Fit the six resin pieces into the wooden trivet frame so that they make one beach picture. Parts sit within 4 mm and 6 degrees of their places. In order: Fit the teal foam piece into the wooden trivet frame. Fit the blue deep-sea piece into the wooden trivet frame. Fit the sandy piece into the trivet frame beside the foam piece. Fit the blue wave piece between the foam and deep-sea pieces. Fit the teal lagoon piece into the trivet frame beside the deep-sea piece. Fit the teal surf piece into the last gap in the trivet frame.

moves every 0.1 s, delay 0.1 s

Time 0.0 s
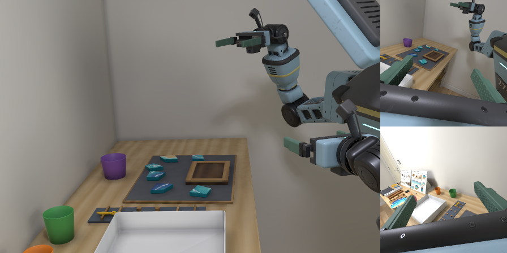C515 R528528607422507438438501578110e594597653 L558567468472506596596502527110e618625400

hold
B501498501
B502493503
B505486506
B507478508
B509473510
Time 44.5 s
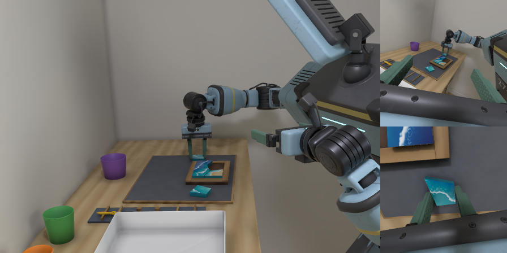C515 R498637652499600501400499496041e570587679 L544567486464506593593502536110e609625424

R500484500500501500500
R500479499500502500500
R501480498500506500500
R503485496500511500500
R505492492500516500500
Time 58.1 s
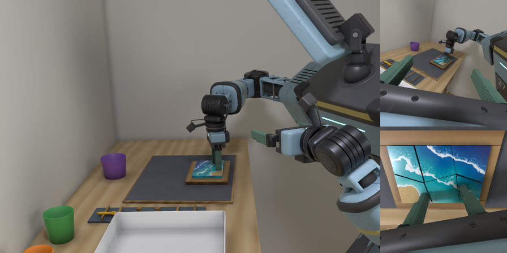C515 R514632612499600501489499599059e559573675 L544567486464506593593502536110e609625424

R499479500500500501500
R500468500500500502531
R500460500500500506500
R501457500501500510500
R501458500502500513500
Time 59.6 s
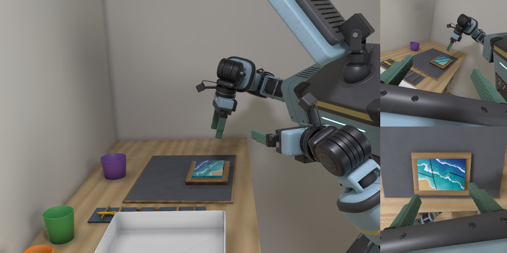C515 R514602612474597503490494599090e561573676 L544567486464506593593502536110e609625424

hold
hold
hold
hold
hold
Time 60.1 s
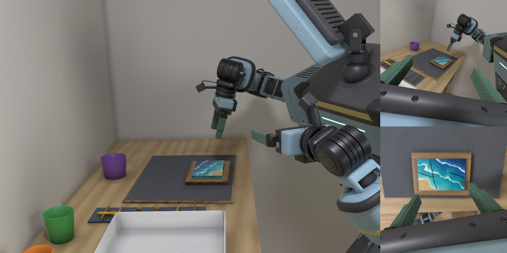C515 R514602612474597503490494599090e561573676 L544567486464506593593502536110e609625424

done
